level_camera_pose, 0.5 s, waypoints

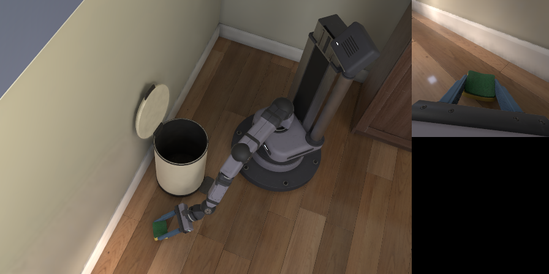R -106 1937 694, -82 53 -22, -26 0 97, 73. Camera 1967, 5 85 53, 100 -6 0
R474984424418553478474500597073

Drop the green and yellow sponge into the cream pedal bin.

R475975424418553478474500597073
